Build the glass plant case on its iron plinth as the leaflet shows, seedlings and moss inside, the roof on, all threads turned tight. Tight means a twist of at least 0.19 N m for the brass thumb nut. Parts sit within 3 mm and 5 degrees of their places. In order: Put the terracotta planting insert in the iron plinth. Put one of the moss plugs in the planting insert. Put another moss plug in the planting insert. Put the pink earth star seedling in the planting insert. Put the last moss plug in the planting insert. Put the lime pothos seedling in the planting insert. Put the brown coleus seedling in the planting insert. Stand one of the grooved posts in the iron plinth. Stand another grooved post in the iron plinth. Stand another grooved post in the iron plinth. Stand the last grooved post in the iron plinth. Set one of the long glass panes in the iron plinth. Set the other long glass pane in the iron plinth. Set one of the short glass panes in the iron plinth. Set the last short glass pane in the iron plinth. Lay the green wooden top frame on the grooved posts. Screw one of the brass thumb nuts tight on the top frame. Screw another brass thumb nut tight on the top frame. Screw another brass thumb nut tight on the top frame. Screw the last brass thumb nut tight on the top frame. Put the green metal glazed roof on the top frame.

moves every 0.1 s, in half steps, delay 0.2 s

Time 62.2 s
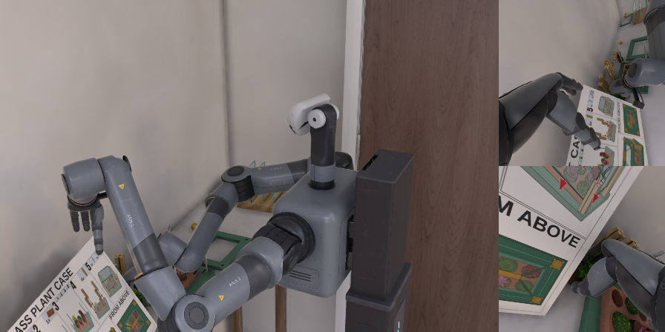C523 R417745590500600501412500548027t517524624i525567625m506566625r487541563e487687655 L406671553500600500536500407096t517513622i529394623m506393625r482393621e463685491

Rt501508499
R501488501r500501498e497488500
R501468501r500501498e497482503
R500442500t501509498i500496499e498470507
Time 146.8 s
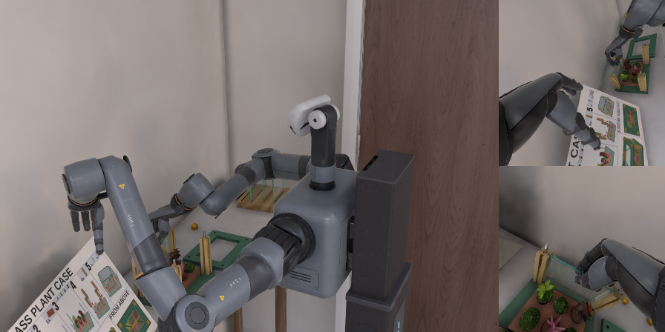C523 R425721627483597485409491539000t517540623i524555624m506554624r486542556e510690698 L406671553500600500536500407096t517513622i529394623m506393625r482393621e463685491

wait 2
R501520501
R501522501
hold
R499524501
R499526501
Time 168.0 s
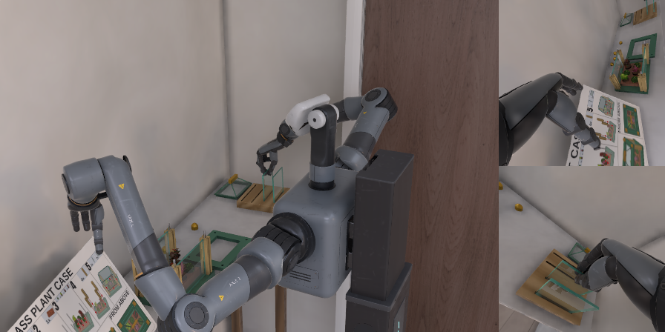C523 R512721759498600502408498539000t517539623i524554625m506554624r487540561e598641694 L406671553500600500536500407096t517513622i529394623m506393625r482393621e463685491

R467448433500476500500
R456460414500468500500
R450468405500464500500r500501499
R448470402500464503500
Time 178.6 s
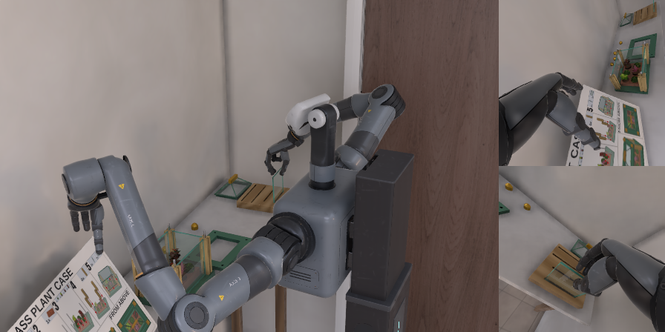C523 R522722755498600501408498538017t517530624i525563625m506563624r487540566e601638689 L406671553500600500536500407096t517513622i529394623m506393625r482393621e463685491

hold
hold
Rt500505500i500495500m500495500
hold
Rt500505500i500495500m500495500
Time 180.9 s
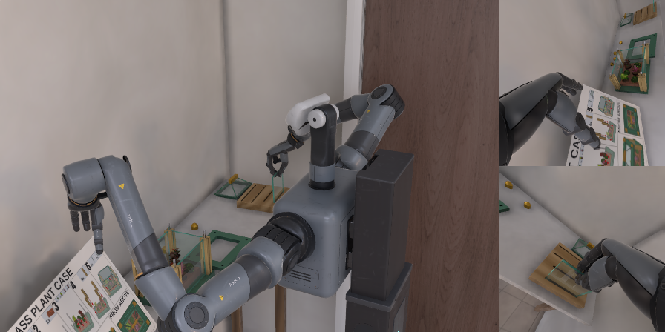C523 R522723756498600502408498538000t517539623i524555624m506555624r487542558e601638689 L406671553500600500536500407096t517513622i529394623m506393625r482393621e463685491

R500482497
R498462494
R487448477500494500500e505484479
R476444455500486500500
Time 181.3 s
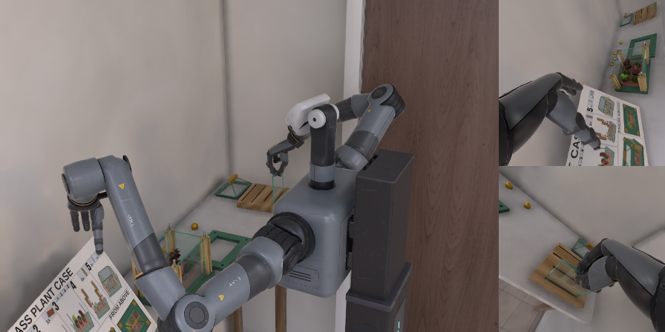C523 R522720755498600502408497538000t517539623i524555624m506555624r486542556e602637688 L406671553500600500536500407096t517513622i529394623m506393625r482393621e463685491

R460450431500480500500
R448460415500476500500
R445466405500472500500e515508492
R444468400500472500500e511514501
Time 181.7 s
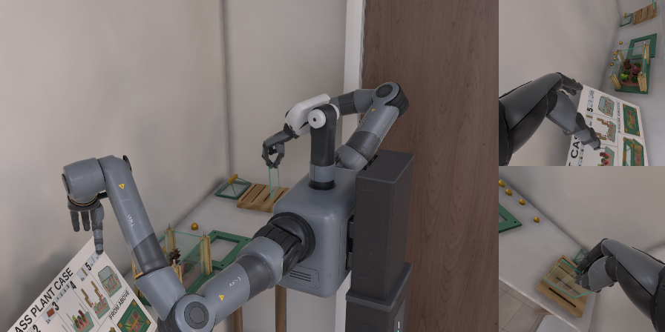C523 R515709744498600502404497527000t517539623i524555624m506554624r486542556e604635683 L406671553500600500536500407096t517513622i529394623m506393625r482393621e463685491

R442468399499472501500
R441470400499470501500
R441470400499470501500
R441470400499472501500
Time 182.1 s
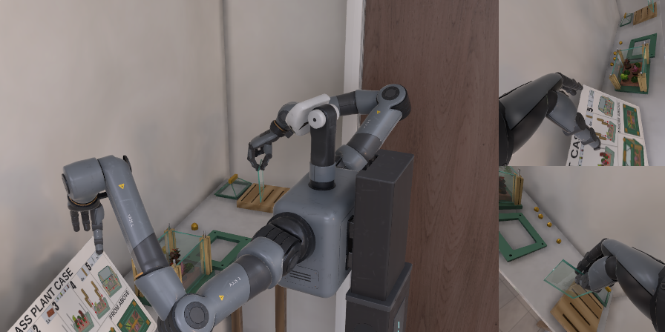C523 R502702722497600502400497506000t517539623i524555624m506554624r486542556e605637684 L406671553500600500536500407096t517513622i529394623m506393625r482393621e463685491

R442470402499472501500e475514538
R442468402499472501500e466518546
R442470402499472501500
R442470402499470501500
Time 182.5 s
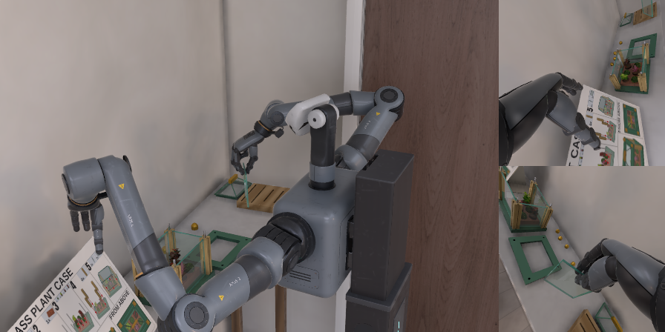C523 R489695700497600501401497484000t517539623i524555624m506554624r486542556e600641693 L406671553500600500536500407096t517513622i529394623m506393625r482393621e463685491

R442470402499470501500
R442468402499472501500
R441468403499472501500e368592572
R441468400499472501500e356564542
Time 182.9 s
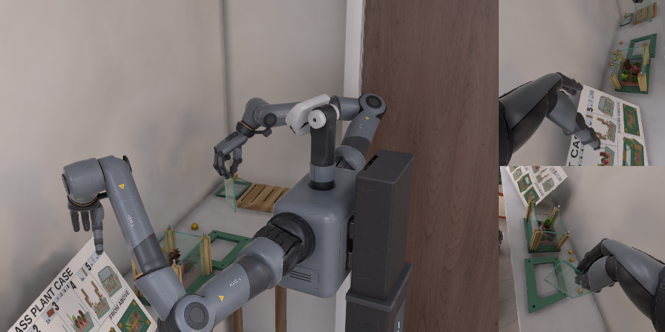C523 R476689678496600500407497463000t517539623i524555624m506554624r486542556e582658712 L406671553500600500536500407096t517513622i529394623m506393625r482393621e463685491

R440468396500470503500e356538518
R441470397500470503500
R442472399499472501500
R444478400499472501500
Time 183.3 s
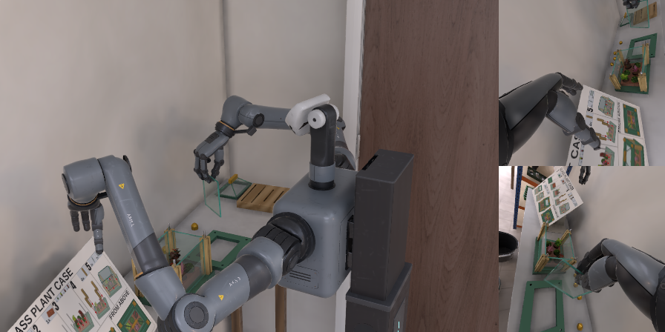C523 R462682656496600499417496444000t517539623i524555624m506554624r486542556e550668717 L405671553500600500536500407096t517513622i529394623m506393625r482393621e463685491

R442486399499470501500
R441494397499470501500
R441498397497470503500
R441500397497470503500e410492435
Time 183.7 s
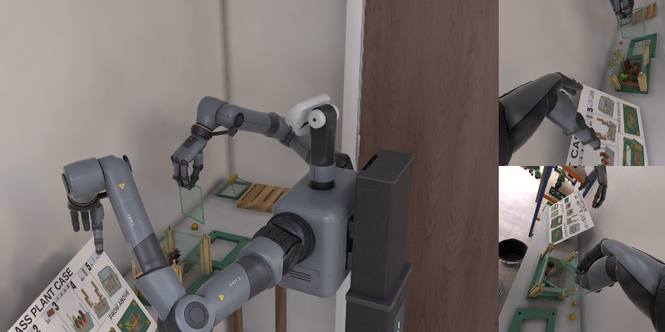C523 R449678634497600498432496427000t517539623i524555624m506554624r486542556e523668708 L406671553500600500536500407096t517513622i529394623m506393625r482393621e463685491

R441502400497472503500
R443504406497474503500
R454518424497478503500
R466532444499484501500
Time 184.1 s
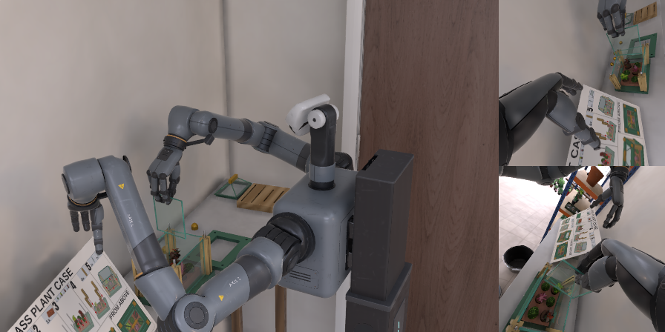C523 R436679612497600496449495414000t517539623i524555624m506554624r486542556e503667692 L406671553500600500536500407096t517513622i529394623m506393625r482393621e463685491

R482538473499492501500
R495534494
R500520503497500503500
hold
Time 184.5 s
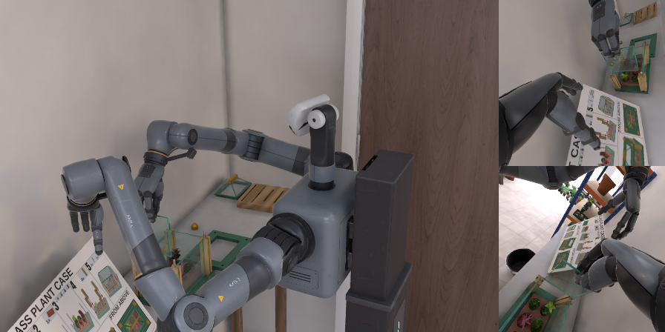C523 R430687601498600496459495409000t517539623i524555624m506554624r486542556e498670685 L405671552500600500536500407096t517513622i529394623m506393625r482393621e463685491

hold
hold
R500500500
R501502499
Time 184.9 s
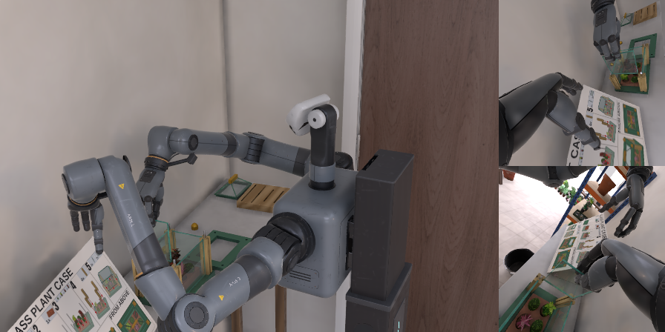C523 R430687601497600495459494409000t517539623i524555624m506554624r486542556e499671686 L406671553500600500536500407096t517513622i529394623m506393625r482393621e463685491

R501506499499498501500t502517494m500492496r500501500
R501508499
R501508499
R501508499499500501500
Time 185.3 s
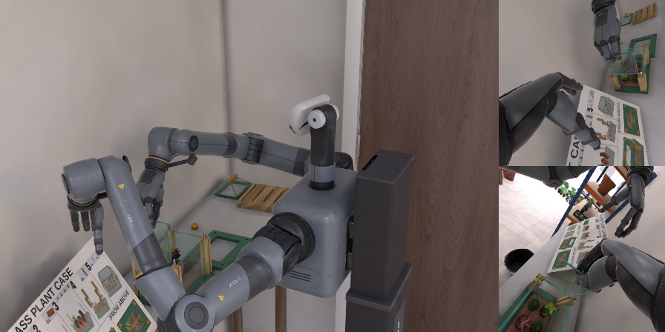C523 R430689601496600494459493409000t517539623i524555624m506554624r486543556e499672686 L406671553500600500536500407096t517513622i529394623m506393625r482393621e463685491

R501508499
R501508501
R500510500499498499500
R500510500
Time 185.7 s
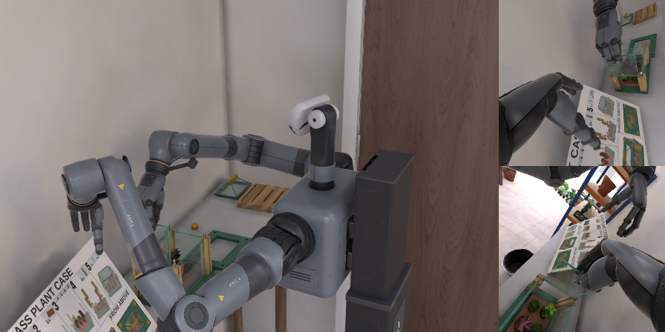C523 R430690601496600493459492409000t517539623i524555624m506554624r486543556e499673687 L406671553500600500536500407096t517513622i529394623m506393625r482393621e463685491

R500506500500500500500
R500502500
hold
hold
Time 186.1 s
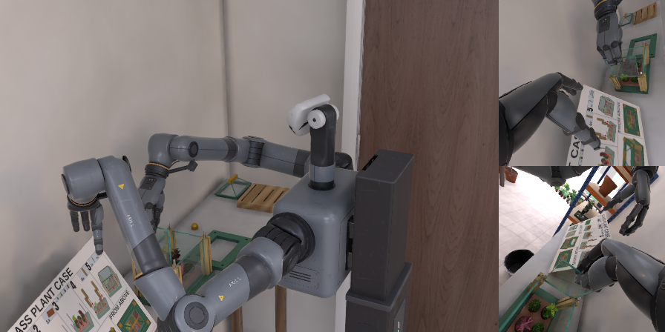C523 R430692601496600493460492409000t517539623i524555624m506554624r486543556e499674687 L406671553500600500536500407096t517513622i529394623m506393625r482393621e463685491

R501518499
R501540499e506514510
R501562501
R500574503
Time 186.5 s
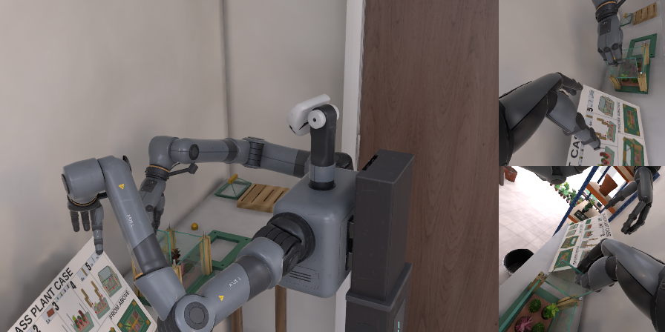C523 R430697601496600493460492409000t517539623i524555624m506554624r486543556e499676687 L406671553500600500536500407096t517513622i529394623m506393625r482393621e463685491

R501578501
R501574501499500501500
R503558500
R503542500
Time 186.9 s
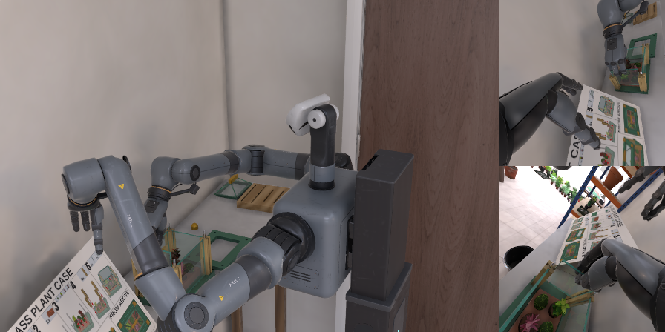C523 R430715601496600493460492409000t517539623i524555624m506554624r486543556e501684689 L405671553500600500536500407096t517513622i529394623m506393625r482393621e463685491

R501528501
R500514500
hold
hold
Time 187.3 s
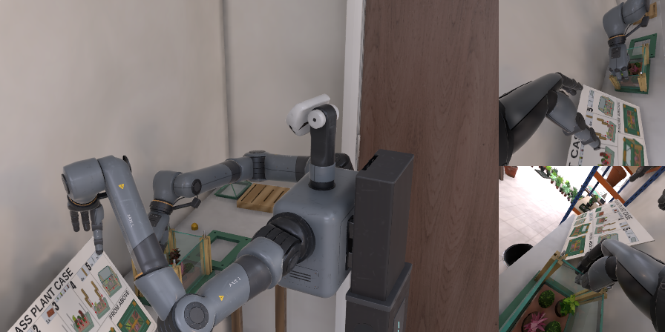C523 R430721601496600493460492409000t517539623i524555624m506554624r486543556e502688690 L406671553500600500536500407096t517513622i529394623m506393625r482393621e463685491

hold
R500500500
R500502500t502513495i499493497m500494497
Rt501505498i500498499m500498499
Rt500499500i500501500m500501500
Rt500499500i500501500m500501500
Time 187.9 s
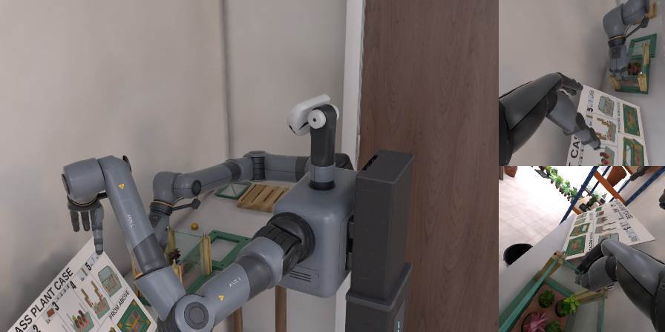C523 R430721601496600493460492409000t517539623i524555624m506555624r486543556e502688690 L406671553500600500536500407096t517513622i529394623m506393625r482393621e463685491

Rt500498500i500502500m500502500
Rt500498500i500502500m500502500
Rt500494500i501506500m500506500r500499502
Rt500494500r500499505
Rm500505500r500499505
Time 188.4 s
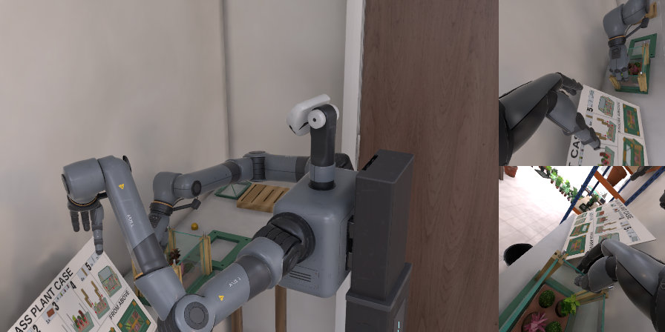C523 R430721601496600493460492409009t516534623i525560624m506560624r486543557e502688690 L406671553500600500536500407096t517513622i529394623m506393625r482393621e463685491

Rr500499505
Ri500501500r500499505
Rr500499504
Rr500499503
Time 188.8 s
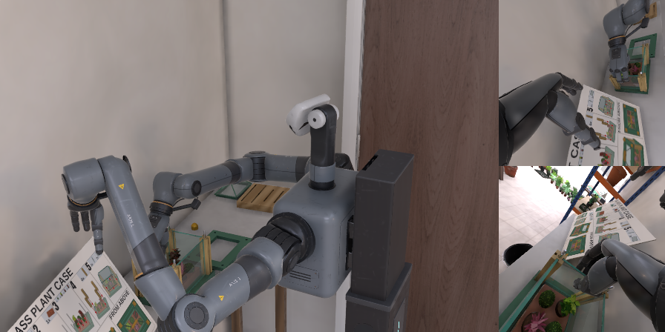C523 R430721601496600493460492409016t516531623i525563624m506563624r487541563e502688690 L406671553500600500536500407096t517513622i529394623m506393625r482393621e463685491

Rr500499502
R500498500
R500490500
R500482500
R500476500
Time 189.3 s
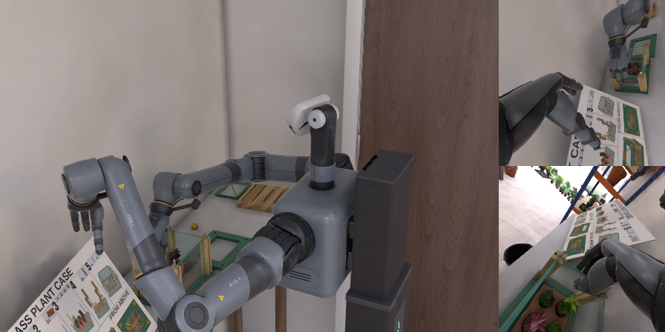C523 R430720601496600493460492409016t516531623i525563624m506563624r487540567e502688689 L406671553500600500536500407096t517513622i529394623m506393625r482393621e463685491

R500472500
R501470501e497480500
R501472501e499482501
R501484499e496486498
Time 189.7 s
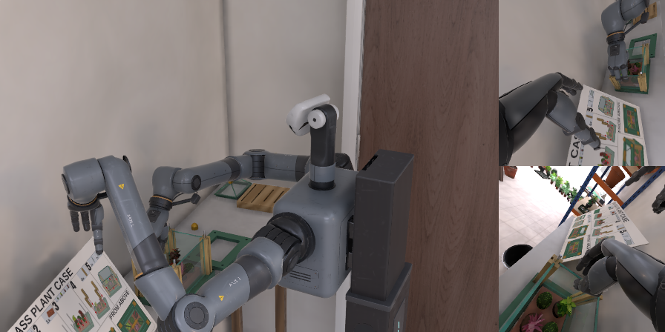C523 R430715601496600493460492409016t516531623i525563624m506563624r487540567e502685689 L406671553500600500536500407096t517513622i529394623m506393625r482393621e463685491

Re500498500
hold
hold
hold
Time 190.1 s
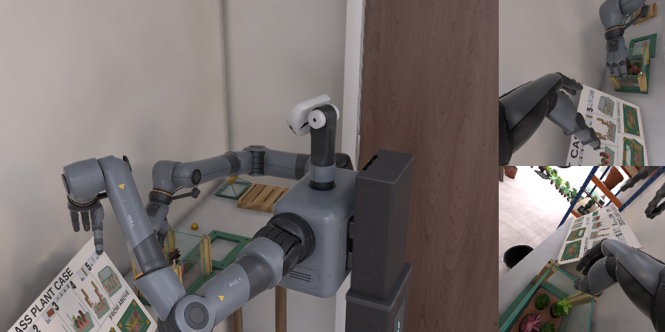C523 R430712601496600493460492409016t516531623i525563624m506563624r487540567e501683689 L406671553500600500536500407096t517513622i529394623m506393625r482393621e463685491

hold
R507492523501514499500t501493500i501506500m500506500
R516486548501528499500t501488500i501512500m500512500
R525484574501544499500t500487500i501513500m500513500
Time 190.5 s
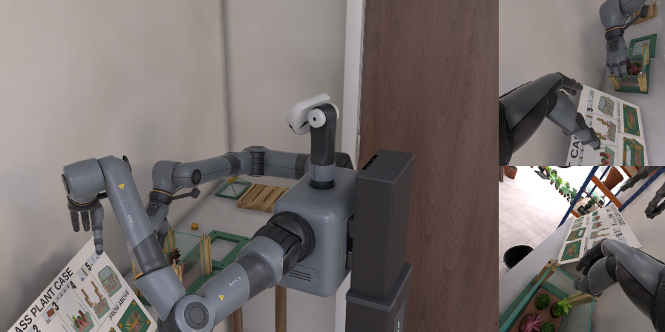C523 R430712603496600493456492410018t516530623i525564624m506564624r487540567e503683691 L405671552500600500536500407096t517513622i529394623m506393625r482393621e463685491

R531482593501554499500
R534482601502560496500
R534484601502562496500
R534484604502564496500e577478547
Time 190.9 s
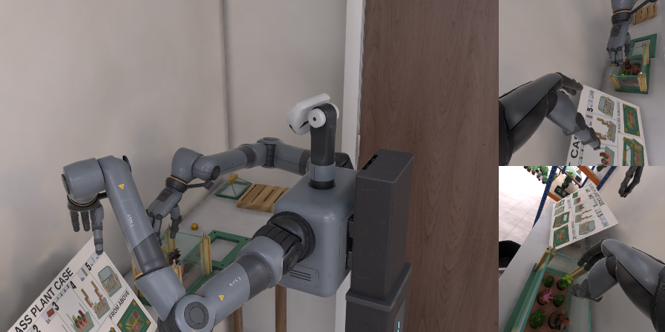C523 R437708622495600496425494434043t516517623i526577624m506577624r487540567e517680704 L406671553500600500536500407096t517513622i529394623m506393625r482393621e463685491

R534488604502564496500e577474539
R531502601502562496500
R530522597502558496500
R527550588500552494500
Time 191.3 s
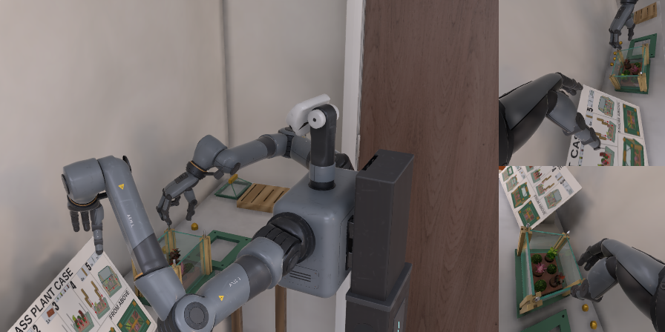C523 R445706647496600499402496482044t516517623i526577624m506577624r487540567e534676714 L406671553500600500536500407096t517513622i529394623m506393625r482393621e463685491

R522572579500548494500
R521584572502544496500
R520588568500542497500
R520588565500540497500
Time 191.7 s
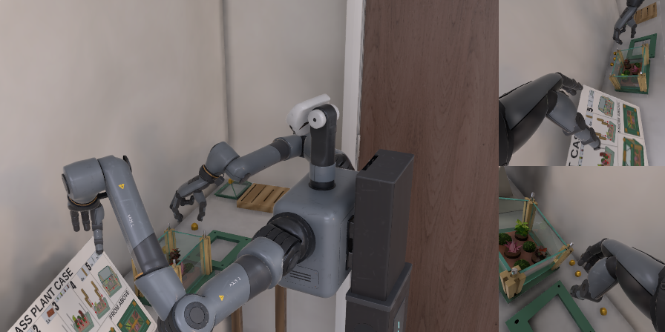C523 R450720662498600500401498514044t516517623i526577624m506577624r487540567e546681717 L406671553500600500536500407096t517513622i529394623m506393625r482393621e463685491

R520586562500536497500e531524502
R515570550500530497500
R511548536501522499500
R506526519500512500500
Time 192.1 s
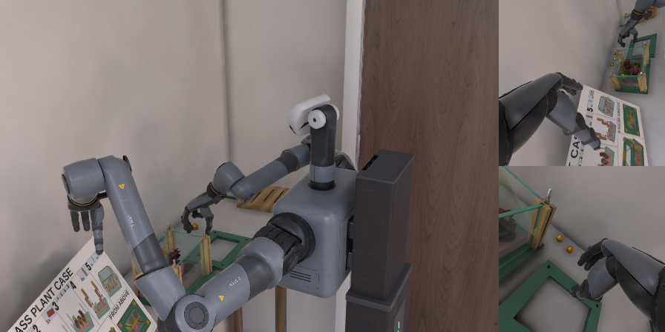C523 R454738676500600499408500540044t516517623i526577624m506577624r487540567e553686717 L406671553500600500536500407096t517513622i529394623m506393625r482393621e463685491

hold
hold
hold
R499512499501500499500
R500526500
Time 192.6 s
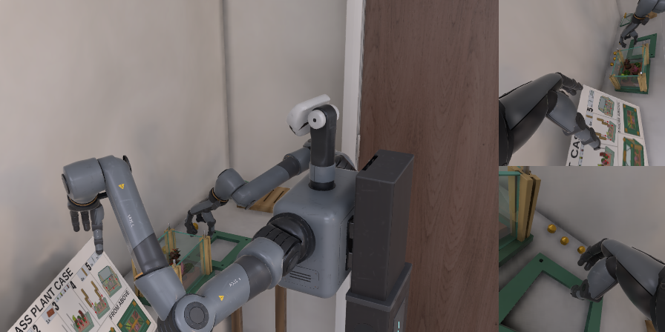C523 R455741678500600499411500545044t516517623i526577624m506577624r487540567e554688717 L406671553500600500536500407096t517513622i529394623m506393625r482393621e463685491

R501536499503500500500
R501540499
R501532499
R500520500
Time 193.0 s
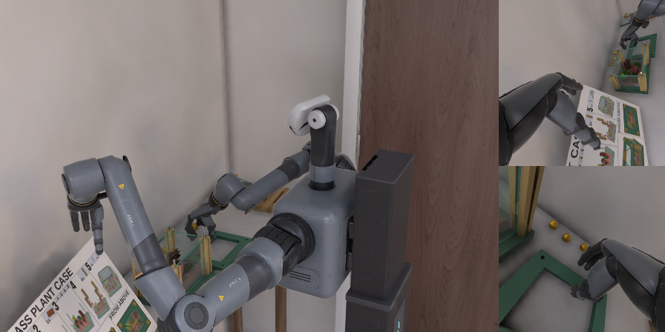C523 R455748678500600501411500545044t516517623i526577624m506577624r487540567e553692716 L406671553500600500536500407096t517513622i529394623m506393625r482393621e463685491

R500508500
hold
hold
hold
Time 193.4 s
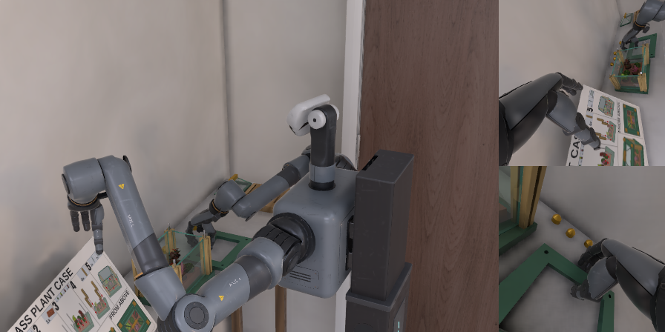C523 R455750678500600501411500545044t516517623i526577624m506577624r487540567e553693716 L406671553500600500536500407096t517513622i529394623m506393625r482393621e463685491

Rt501505500i500496500m500496500
hold
Ri500496500m500496500
Rt500504500i500496500m500496500
Rt500504500i500496500m500496500
Ri500496500m500496500
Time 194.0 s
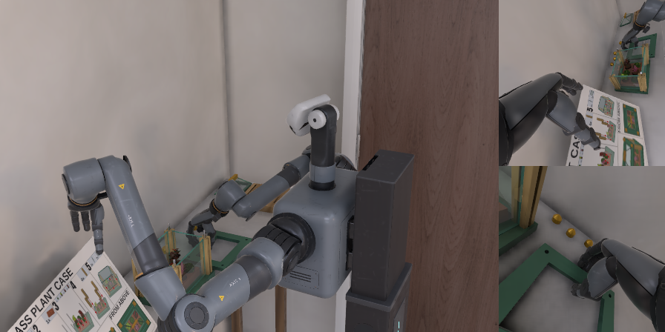C523 R455750678500600501411500545036t517520623i526573624m506573624r487540567e553693716 L406671553500600500536500407096t517513622i529394623m506393625r482393621e463685491

Rt500504500i500496500m500496500
Rt500504500i500496500m500496500
Rt500504500i500496500m500495500
Rt500501500i500501500m500501500
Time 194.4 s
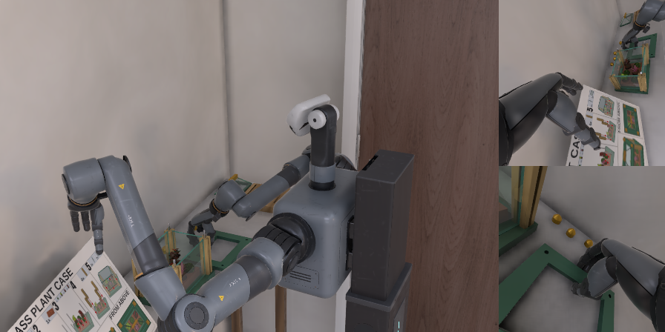C523 R455750678501600501411500545030t517523624i525568624m506568624r487540567e553693716 L406671553500600500536500407096t517513622i529394623m506393625r482393621e463685491

Rt501511498i500496499m500496499r500500499
Rt502522494i499491497m500492496r500500497
Rt503529490i499486496m500487495
Rt503527491r500500497
Rt503527491i499486496m500486495r500500497
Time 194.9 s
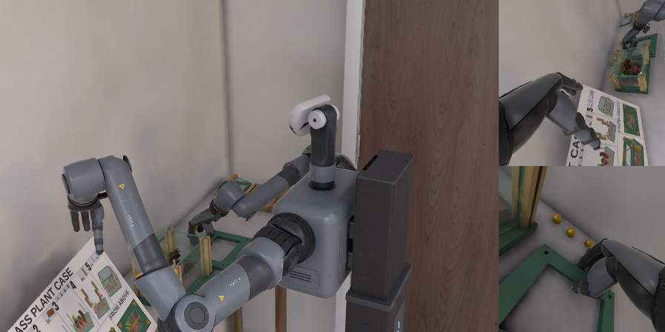C523 R455750678501600501411500545025t517526623i525567624m506567624r487540564e553693716 L406671553500600500536500407096t517513622i529394623m506393625r482393621e463685491

Rr500500497
Rr500500497
Rr500500497
hold
R500492500r500501498
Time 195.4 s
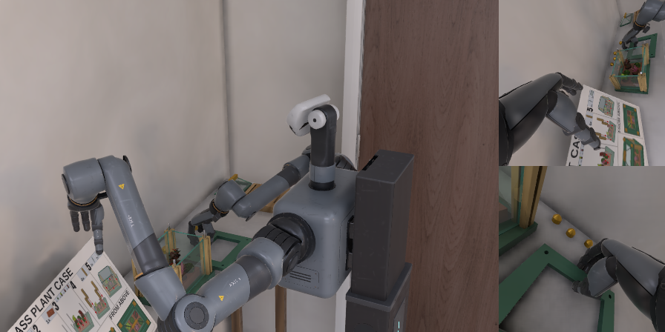C523 R455750678500600501411500545024t516526623i525566624m506566624r487540560e553693716 L406671553500600500536500407096t517513622i529394623m506393625r482393621e463685491

R500476500
R497448497
R496420493r500501499e487460503
R495402488e481450503
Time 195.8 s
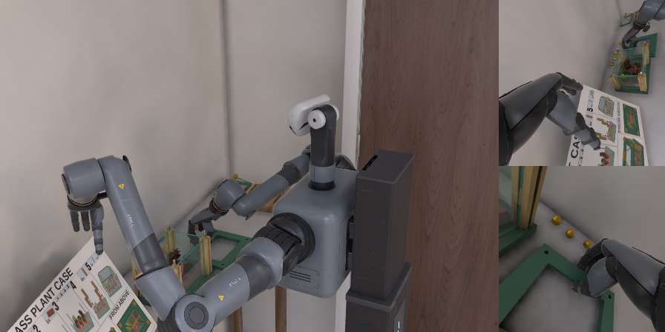C523 R455747678500600501411500545024t516526623i525566624m506566624r487541558e553691717 L405671553500600500536500407096t517513622i529394623m506393625r482393621e463685491

R492394485
R491392484r500501499
R488390481
R483402469
